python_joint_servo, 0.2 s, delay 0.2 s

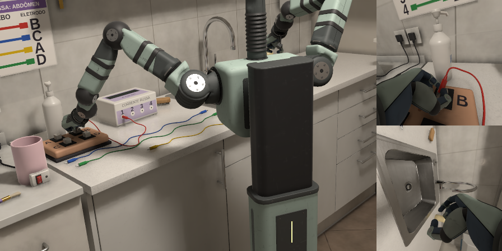R joints 169 32 16 117 33 0 -68, 526 -304 224, 32 -49 -81, 85 53 1, 12, tips 14 22 91, 15 57 91, 5 36 62, -9 33 55. L joints 144 36 -54 107 -40 25 22, 449 570 59, 62 -24 -74, -43 -90 -7, 0, tips 21 -29 88, 16 -45 92, 5 -38 53, -8 -37 47. Torso joints 722. Base. Camera -1278 609 614, 91 -25 -33, -29 -95 -8
right.servo_j([2.958, 0.552, 0.276, 2.042, 0.574, -0.001, -1.179])
right.gripper.move(0.012)
right.move_thumb(0.014, 0.022, 0.091)
right.move_index(0.015, 0.057, 0.091)
right.move_middle(0.005, 0.036, 0.062)
right.move_ring(-0.009, 0.033, 0.055)
left.servo_j([2.518, 0.625, -0.936, 1.864, -0.702, 0.433, 0.381])
left.gripper.move(0.000)
left.move_thumb(0.021, -0.029, 0.088)
left.move_index(0.016, -0.045, 0.092)
left.move_middle(0.005, -0.038, 0.053)
left.move_ring(-0.008, -0.037, 0.047)
torso.move(0.722)
base.move(0.000, 0.000, 0.000)

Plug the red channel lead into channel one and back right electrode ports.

right.servo_j([2.960, 0.553, 0.275, 2.044, 0.575, 0.000, -1.179])
right.gripper.move(0.013)
right.move_thumb(0.015, 0.021, 0.090)
right.move_index(0.015, 0.056, 0.091)
right.move_middle(0.006, 0.036, 0.062)
left.servo_j([2.560, 0.584, -0.971, 1.878, -0.720, 0.397, 0.371])
left.move_thumb(0.018, -0.045, 0.079)
left.move_index(0.020, -0.026, 0.077)
base.move(0.000, 0.000, -0.001)
